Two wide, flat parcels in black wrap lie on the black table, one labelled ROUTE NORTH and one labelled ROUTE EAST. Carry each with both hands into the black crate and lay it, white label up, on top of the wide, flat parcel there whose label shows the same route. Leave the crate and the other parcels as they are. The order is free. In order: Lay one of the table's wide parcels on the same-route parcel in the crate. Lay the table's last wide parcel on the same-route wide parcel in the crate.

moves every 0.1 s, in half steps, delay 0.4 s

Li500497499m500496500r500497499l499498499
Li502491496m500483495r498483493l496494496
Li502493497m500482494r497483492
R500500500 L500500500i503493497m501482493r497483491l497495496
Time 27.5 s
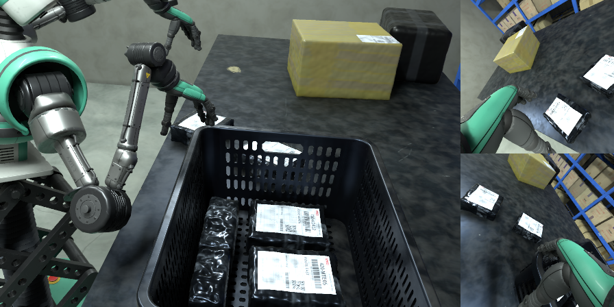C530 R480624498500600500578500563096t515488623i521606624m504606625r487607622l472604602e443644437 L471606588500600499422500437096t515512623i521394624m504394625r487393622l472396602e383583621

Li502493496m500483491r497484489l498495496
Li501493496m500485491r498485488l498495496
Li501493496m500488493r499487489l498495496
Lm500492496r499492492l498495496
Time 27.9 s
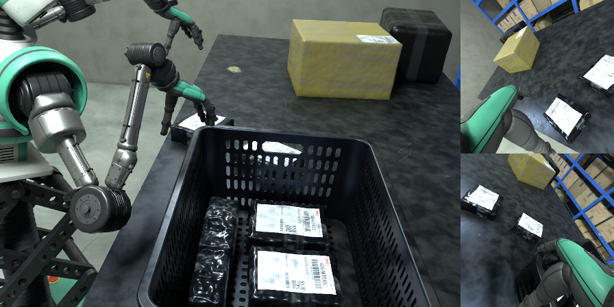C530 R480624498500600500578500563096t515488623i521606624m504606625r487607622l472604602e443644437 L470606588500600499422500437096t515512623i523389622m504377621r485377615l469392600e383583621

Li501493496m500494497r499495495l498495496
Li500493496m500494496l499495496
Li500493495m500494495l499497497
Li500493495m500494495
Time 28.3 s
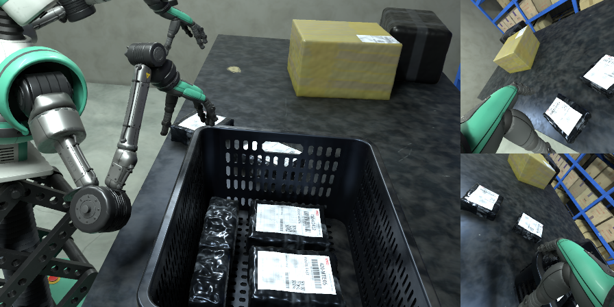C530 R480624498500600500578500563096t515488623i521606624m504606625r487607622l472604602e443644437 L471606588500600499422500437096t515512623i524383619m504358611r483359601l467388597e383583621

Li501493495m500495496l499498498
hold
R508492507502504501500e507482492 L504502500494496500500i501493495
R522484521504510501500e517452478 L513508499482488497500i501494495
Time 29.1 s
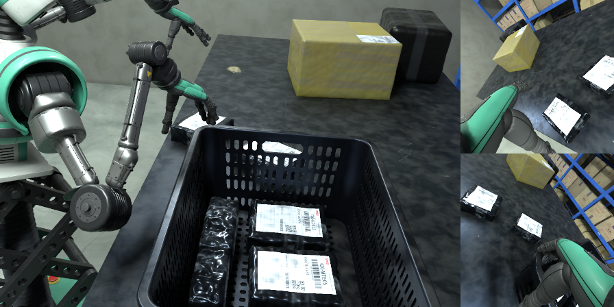C530 R481623499500600501579499561096t515488623i521606624m504606625r487607622l472604602e444642436 L471606588501600496424498435096t515512623i525370611m504346602r482355597l465383592e384583621

R565492550512528509500 L536530496451470494500i501494494
R566500546512528509500 L536528496451470494500i501494494
R566510542511528511500 L536530496451468494500i501495494
R564516539511530511500 L536530494451468494500i501495494
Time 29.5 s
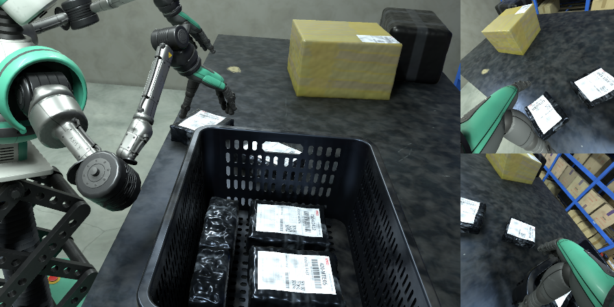C530 R493618510495600505588502548096t515488623i521606624m504606625r487607622l472604602e451622430 L479612587508593465437478426096t515512623i526364606m504346602r482355597l465382592e386589621

R564522539513530511500 L536530494451468494500i500495494
R563528536513530511500 L536528494451470494500i500496495
R564536534513532511500 L536530494451470494500
R565540533515532512500 L536530494450470496500i500501501
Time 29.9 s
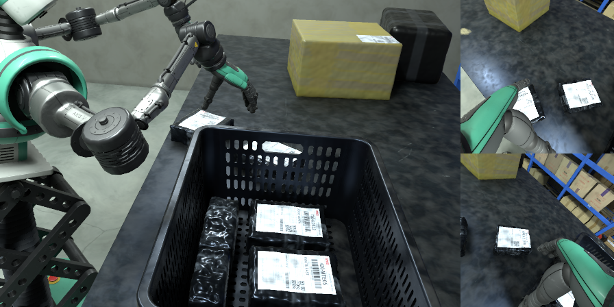C530 R507619520488598514595507529096t515488623i521606624m504606625r487607622l472604602e455600431 L487617585522574437454451426096t515512623i527359600m504346602r482355597l465382592e387599621

R564544530515532512500 L537530492450470496500i500502502e498546495
R562546527513532511500 L536530490450470496500e496546494
R561550525513532511500 L536530490450468496500
R561552525515532512500 L536528490450468496500
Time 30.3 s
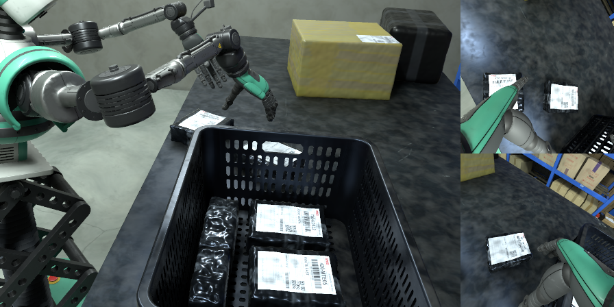C530 R520626528484595526599515508096t515488623i521606624m504606625r487607622l472604602e458582439 L496623583541546422467427440096t515512623i527355595m504346602r482355597l465382592e388609620

R560556522515532512500 L536528490450470496500
R561558520513534511500 L536528488450470496500
R561558520514534509500 L537528486450470496500
R559558520514534509500 L535528485452470497500
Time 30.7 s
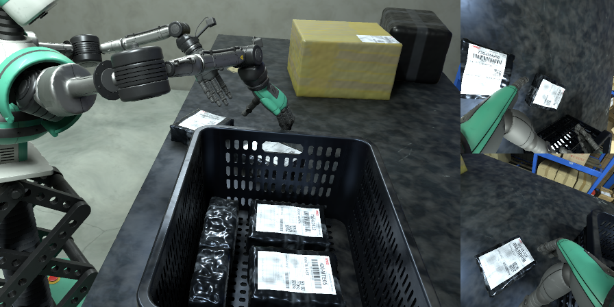C530 R533636535482590539596525487096t515488623i521606624m504606625r487607622l472604602e464576451 L505628581560515422477409465096t515512623i527357597m504346602r482355597l465382592e388620618

R549550516512530509500 L529524490458474497500
R534538511509522505500 L522516491468480499500
R519520507506514502500 L512508496481488499500
R507506503 L503502497
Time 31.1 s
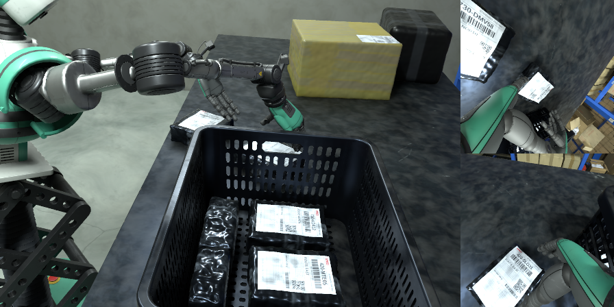C530 R547648541485585551588535468096t515488623i521606624m504606625r487607622l472604602e471578464 L513633579576486437479402496096t515512623i527357597m504346602r482355597l465382592e388630612

R500500500
hold
hold
hold
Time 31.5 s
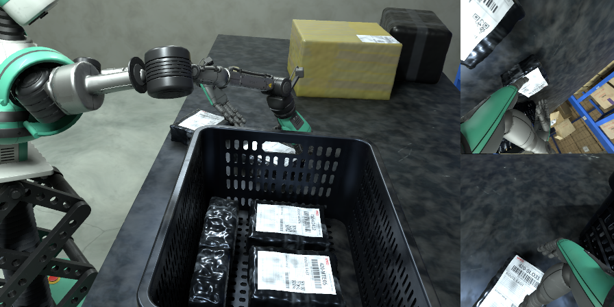C530 R553655543489581558581541458096t515488623i521606624m504606625r487607622l472604602e474583473 L518636578583474451478403513096t515512623i527357597m504346602r482355597l465382592e388636607

Rt515502500i500499500m500499500r500499500l500494503
Rt520502500l500489505
Rt518501499
Rt514500498l500494503
Rt514500497i500499500l501495502
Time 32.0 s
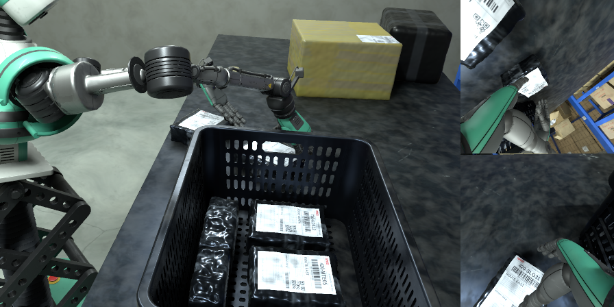C530 R553655543490581558581541458096t516488623i521606624m504606625r487607622l472604602e474583473 L518636578583474451478403513096t515512623i527357597m504346602r482355597l465382592e388637607

Rt512500498l501498501
Rt511501498i500499501
Rt512501497i500498501
Rt517502494i500500501
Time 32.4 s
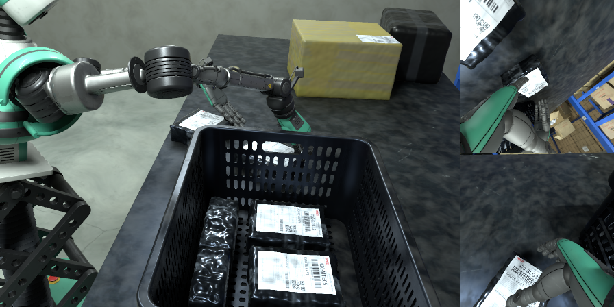C530 R553655543490581558581541458096t539489622i521605624m504605625r487606622l472593608e474583473 L518636578583474451478403513096t515512623i527357597m504346602r482355597l465382592e388637607

Rt518502493i500501500
Rt517502492
Rt516502491
R500500500t516503490i500501500 L500500500
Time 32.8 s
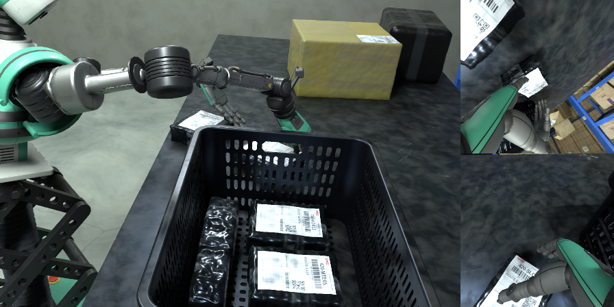C530 R553655543490581558581541458096t555490618i521603625m504605625r487606622l473592608e474583473 L518636578583474451478403513096t515512623i527357597m504346602r482355597l465382592e388637607

R502512501t516504489 L499512502
R503524503502500501500t515505488 L501524503500498500500
R504538506t514505487 L504540506
R504548508503498499500t513505487 L505548508501496498500
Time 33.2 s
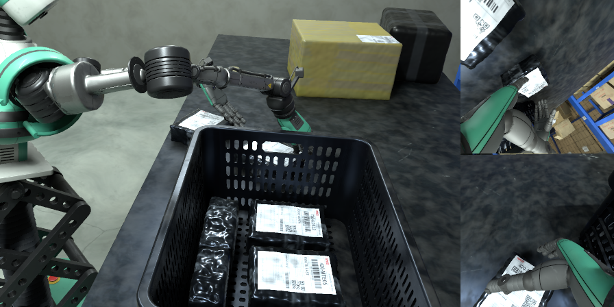C530 R553655543490581558581541458096t578493607i521604625m504605625r487606622l473592608e474583473 L518636578583474451478403513096t515512623i527357597m504346602r482355597l465382592e388637607

R500554506503498499500t510505489 L503552503e497512490
R496550505t509505489 L503550499
R494538504t509506487 L503540497
R492528505t509506487 L507528494e508498490
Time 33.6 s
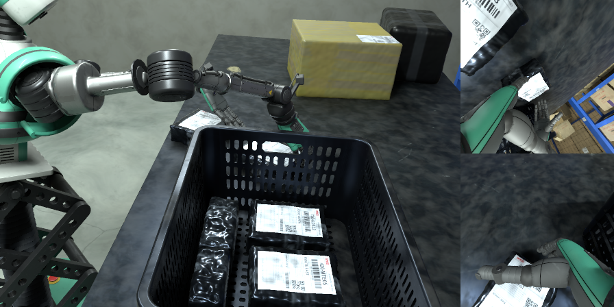C530 R554661544489580558581541458091t597499592i521603625m504605625r487606622l473592608e475585475 L518643579584474452477403512096t515512623i527357597m504346602r482355597l465382592e388638606

R484512513t508507486l499500500 L516512485e518484492
R473504522t507507485 L525502479e527474484
R469498527t507508484 L527500478e529472479
R469496527t505507485 L527496478e531470475
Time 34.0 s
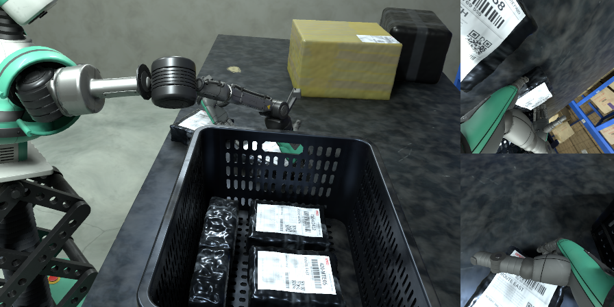C530 R553671545489580559581542459083t610506576i521603625m504605625r487606622l474592608e476590477 L519653579584474453476404512096t515512623i527357597m504346602r482355597l465382592e388641603

R469500525t504507485 L523498479m500501501e526476476
R474500524t503506489 L518496479m500501501e519484477
R482502521 L513498481m499502502e511494481
Rl500496502 Le506504485
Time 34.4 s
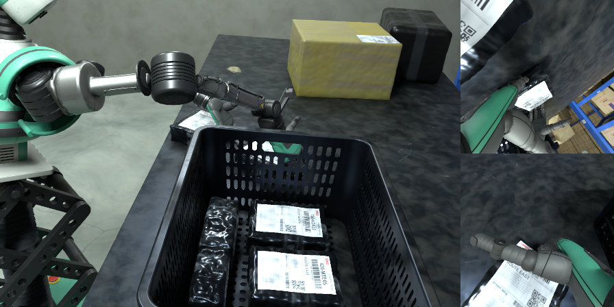C530 R548672549490580559581541459076t620515556i521606624m504607625r487606622l472594607e476588479 L524654575584475453477403511096t515512623i527357597m504345600r482354595l465382592e392636600

Rl500496502
L504496484
hold
Rl500496502
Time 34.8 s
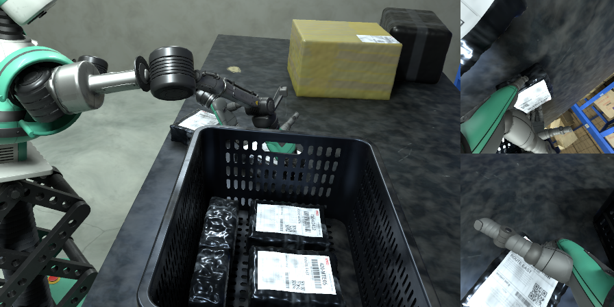C530 R545672551490581558581540458072t623522543i520609623m504610624r488609621l472596606e476585479 L527654574585478452480402509096t515512623i527355595m506345600r484352593l465382592e396631597

hold
hold
hold
hold
Lr498503504
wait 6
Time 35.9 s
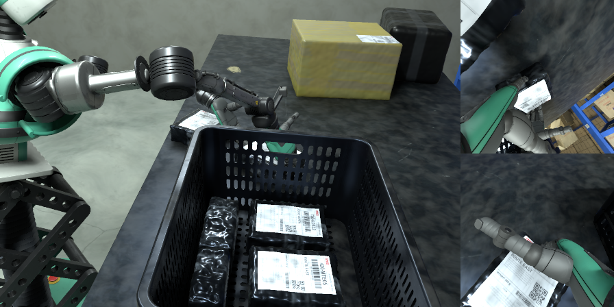C530 R545672551490581558581540458072t623522543i520609623m504610624r488609621l472596606e476585480 L527654574585478452480402508096t515512623i527355595m506345600r484352594l465382592e397631597

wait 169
R491484514 L503480486
R490464515 L503460486e499488515
R493442514 L504436484e501470526
R497424509 L504416484e505456527
R496410505503498503500 L504402478493500495500e508440524
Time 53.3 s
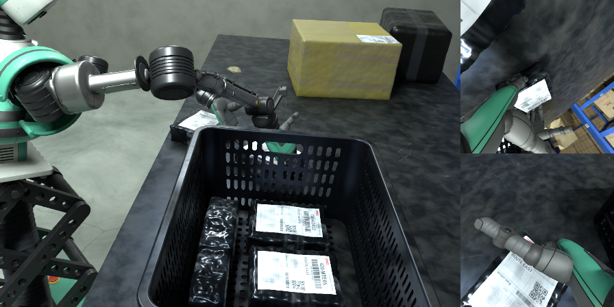C530 R545672551490581558581540458072t623522543i520609623m503609624r489608621l472596606e476585480 L527654574585478452480402509096t515512623i525355595m506345600r485352593l465382592e397631597

R497402501505496504500 L506396472495500496500e511426517
R498398499505496504500 L509396471496500499500e511424504
R498400495505496504500 L510394467496500499500e514432492
R496400492506494507500 L508396462496500499500e513440483
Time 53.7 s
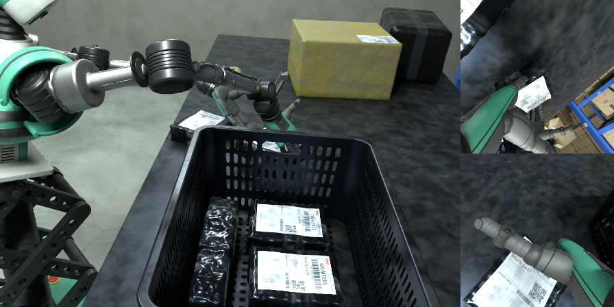C530 R546659552490581558581540458072t623522543i520608623m502609624r489609621l472596606e474581477 L528641574585478453480402508096t515512623i526355594m507343597r485350591l465382592e397624603

R493400489506494507500 L506398462496500500500
R492400482506496507500 L505396457497502501500
R489404477508496507500 L504400455
R491404473508496507500 L503404452495504496500
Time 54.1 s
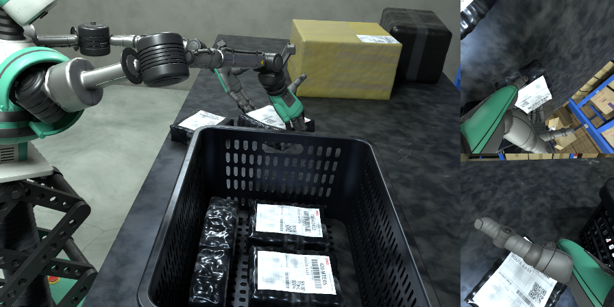C530 R546638549487580559581542460072t623522543i520608623m502609624r489609621l472596606e472576472 L529620570586482452483402505096t515512623i526355594m507343597r485350591l465382592e399606605

R488408470509498510500 L501406451e508456462
R486410463508498512500 L497408450492504493500e504454465
R484412458510500512500 L494410447489506489500
R484416451512500513500 L491416445487506484500
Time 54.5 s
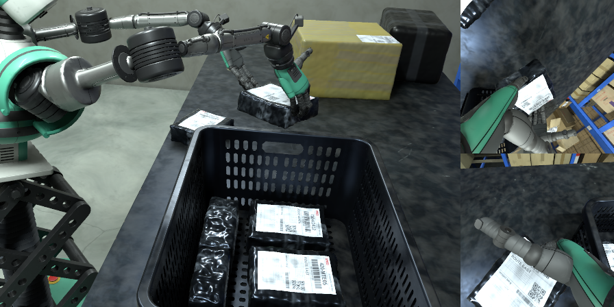C530 R546618543483577562581547464072t623522543i521608623m502609624r489609621l472595606e469572467 L530600564586487451487401503096t515512623i526355594m507342597r485350591l465382592e401593599

R486420446514500514500e496496488 L487420444484506481500e492476499
R486426441516500514500e492498482 L485424443481506478500e490478509
R484434434517500517500 L482430440477506476500e488484515
R485444426522502521500 L479436435474506473500e492486516
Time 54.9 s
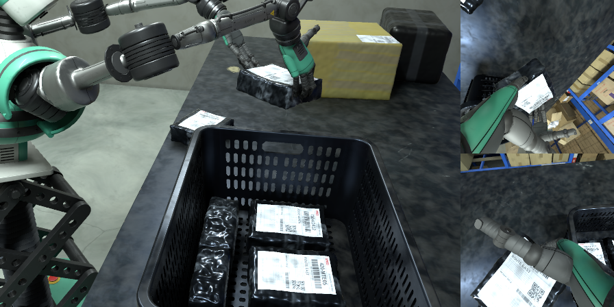C530 R545600534478572565577554466072t623522543i521608623m502610624r489609621l472595607e466569463 L528582555584486448486401505096t515512623i526355594m507342596r485350591l465382592e402583591

R486458424525502524500 L482450434476506474500e496500511
R489472438522500521500 L487468442479506477500e502510507
R491486462516500514500 L495482457483506483500e504514501
R492494488512498509500 L498492476e506516500
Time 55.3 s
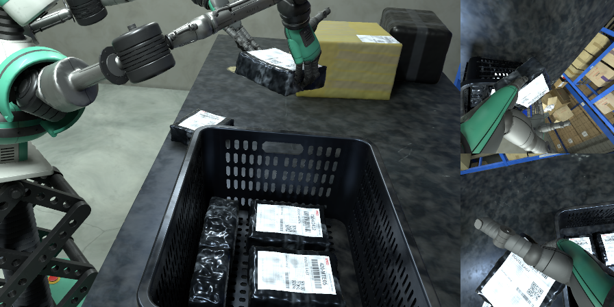C530 R543585519473563573570565470072t623522543i521608623m502610624r489609620l472595607e464568459 L524566545580471447475404515096t515512623i526355595m507342596r485350591l465382592e400577592

L499496487490502492500e504510501
R490492509 L500496489e504508500
Le504514500
hold
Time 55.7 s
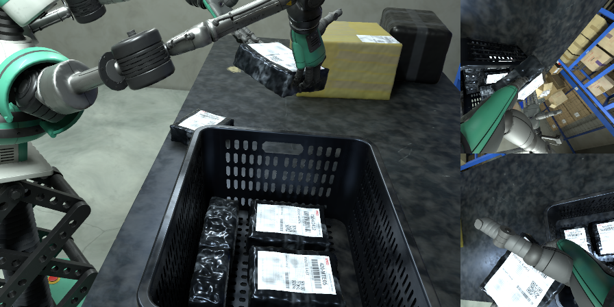C530 R543581506468551580562575476072t623522543i521608623m502611624r489610620l472595607e465570457 L521560536575459448466409524096t515512623i526356596m507342597r485351593l465382592e399576594

hold
hold
hold
hold
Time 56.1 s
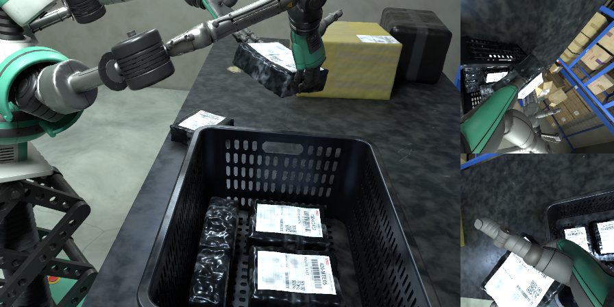C530 R542581506468550580561576477073t623522543i521608623m502611624r489610620l472595607e465571457 L521560536574458448466409525096t515512623i526357597m507343597r485352593l465382592e399576594

hold
hold
R492498493510500508500 L500498477490502492500
R491504473517500513500 L499498461489504489500e503508491
R490518452523502517500 L499506444488506487500
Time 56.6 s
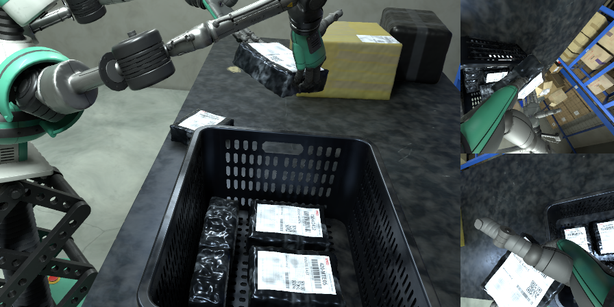C530 R542581506468550580561576477073t623522543i521608623m502611624r489610620l472595607e465571457 L521560536574458448466409525096t515512623i526357597m507342597r485352593l465382592e399576594

R489532438528504521500 L500514432488506487500
R486550435528504521500 L498532425490508492500
R482560440527504521500 L500542425493510495500
R477564447523504517500 L497552427497510497500
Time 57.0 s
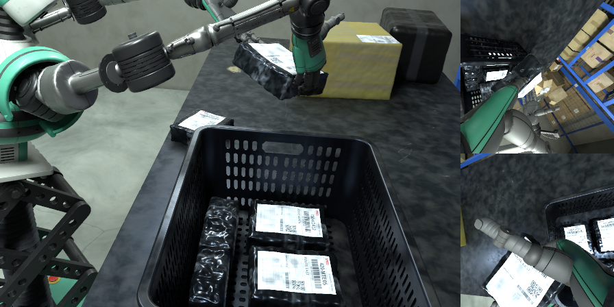C530 R542582502466546582558579480073t623522543i521608623m502611624r489610620l472595607e465572456 L521560534573456447464410527096t515512623i526357597m507343597r485352593l465382592e399576593

R474566450521504512500 L494558430499508497500
R469568452516504508500 L487566431498508499500
R466568453512504507500 L483570432498506499500
R465566455509502505500 L479574435496506499500
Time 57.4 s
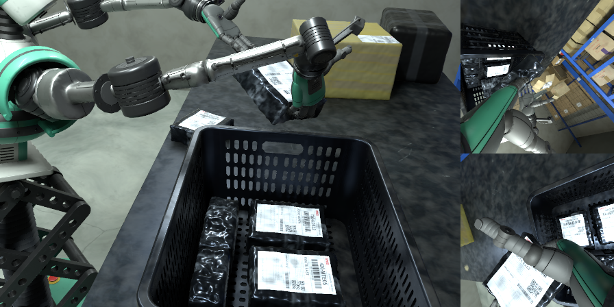C530 R541592488466527590546589491073t623522543i521608623m502612624r489610620l472595607e464582446 L520565521568452445463412531096t515512623i527357598m507343598r484354596l465382592e402580589

R463564456507502503500 L475578435494506498500
R464560459504502500500 L473576441491504497500
R465552463503500499500 L469570446491504495500
R466542470501498498500 L471564453489504494500
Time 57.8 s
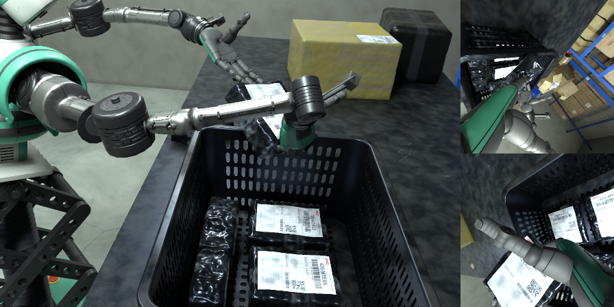C530 R536608475469517593540592497073t623522543i521609623m502612624r489610620l472595607e458596434 L518578509566455440466410529096t515512623i527357598m507344598r484355598l465382592e404583585

R469536475501498498500 L472556460489502494500
R473530479501498498500 L475548465489502496500e505522493
R477526483501498498500l501496502 L476542468489502496500e508534496
R479522488501498498500e480520490 L479538471e508540496
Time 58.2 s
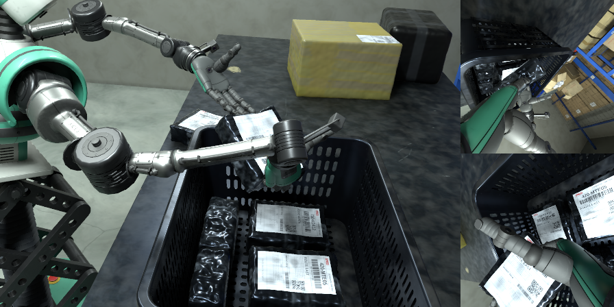C530 R530623464471517594540592496073t623522543i521608623m502612624r489610620l472595607e451611428 L513592498564454438466411531096t515512623i527359600m507346601r484355598l465382592e405586584

R479518492501498498500l501496502 L481530476491500495500
R485506499 L486518480
hold
hold
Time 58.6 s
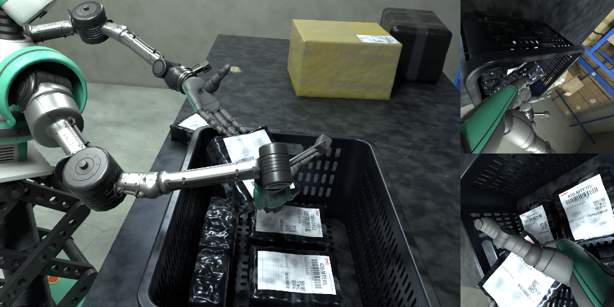C530 R526632458472521594542590492073t623522543i521609623m502612624r489610620l472596606e446619426 L508601492563450440465413535096t515512623i527359600m507346601r484355597l465382592e405588582

R495492509 L495502490
hold
hold
hold
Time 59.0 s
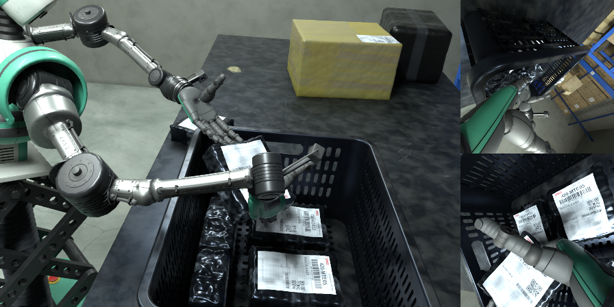C530 R524635455472523593543590491073t623522543i521609623m501612624r489609620l472595607e444620424 L507605490562449441463414535096t515512623i527358599m507345600r483355598l465382592e406590582

hold
hold
R505506493
R516518480
R518524475
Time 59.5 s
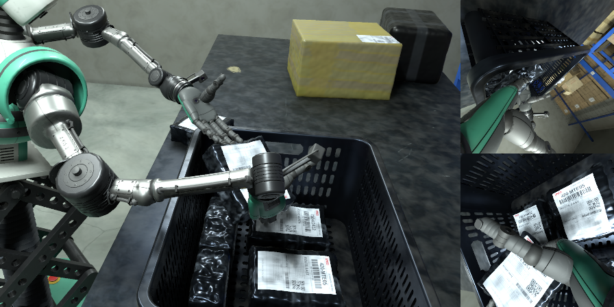C530 R524635455472523593543590491074t623522543i521609623m501612624r489609620l472595607e444620424 L507605490562449441464414535096t515512623i527358599m507345600r483356598l465382592e406590582

R519524473 L496502492
R515518476 L495500496e502524507
R512510479 L493496502
R511510483502500501500 L491494507
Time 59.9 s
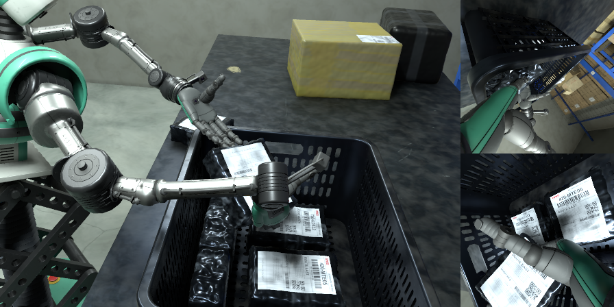C530 R526638452472522593543590492072t623522543i521607624m502610624r488608621l472593607e446619425 L506606490562449441464414536096t515512623i527357597m506345600r483356598l465382592e406590582

R508508484 L488492508
R504506484501498503500e530448522 L490490509
R509500482500500500500e536430530 L488488508
R516482474495506496500e525446524 L487484512
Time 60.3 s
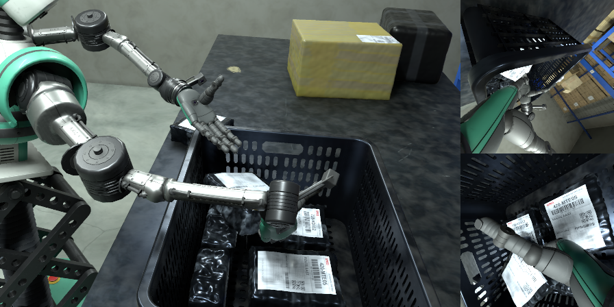C530 R530642447471521594543590493068t623522543i521604625m504606625r488606622l472592608e451613428 L506606490562447442463415538096t515512623i527357597m504346601r482355597l465382592e406593583

R515468478494508493500e509482510 L484482515
R509446486498506495500e494500493 L477466521
R506428489497506497500e491500490 L468454529
R503414493497506497500e495492496 L464448534
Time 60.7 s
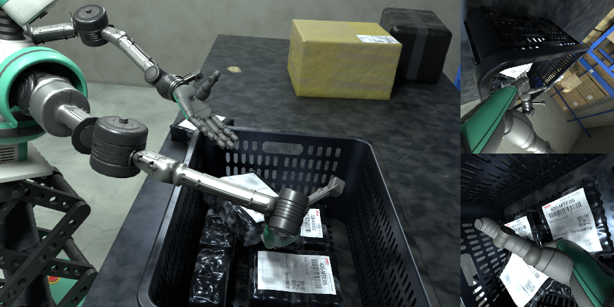C530 R532644444471520593542591494067t623522543i521603625m504605625r488606622l472592608e456603432 L503604491562447442463415538096t515512623i527357597m504346602r482355597l465382592e405590585

R500406500e498478499 L466446534
R499434502e500480500 L476462523
R499474502500500500500 L490482509
hold
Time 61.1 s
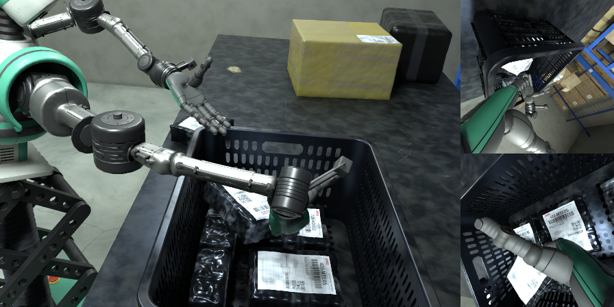C530 R534631441476524594545589489067t623522543i521603625m504605625r487606622l472592608e456601432 L498596497562447442463415538096t515512623i527357597m504346602r482355597l465382592e402582591

hold
hold
hold
R497498501
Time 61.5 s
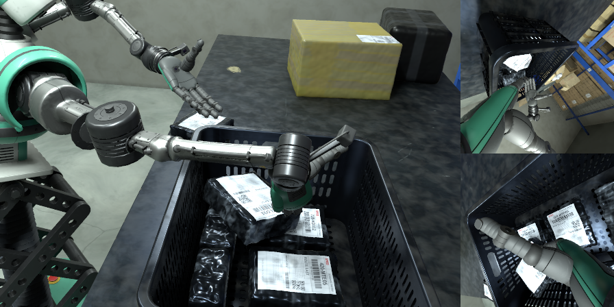C530 R534620441478525594545588488067t623522543i521603625m504605625r487606622l472592608e456597432 L494589501562447442463415538096t515512623i527357597m504346602r482355597l465382592e397574596

R497498501 L499498502
R499498502
hold
L498500499
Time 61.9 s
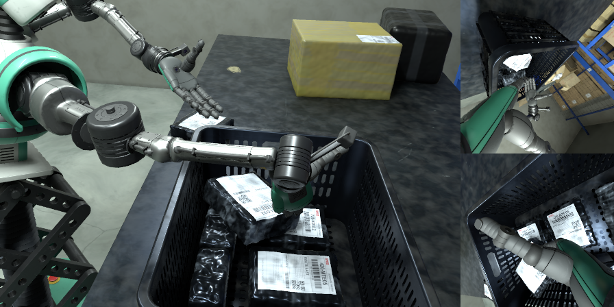C530 R534620441478524594545588488067t623522543i521603625m504605625r487606622l472591608e456597432 L494589501561447442463415538096t515512623i527357597m504346602r482355597l465382592e397574596

hold
Rt492487524i500502499m500501500r500501500l500512495 L497502509499498497500
Rt473475550 L494506534498488489500e495514526
Rt446470563i500503499l500510495 L487516563497476480500e493530542
Rt419478554 L482528589497464473500e487546557
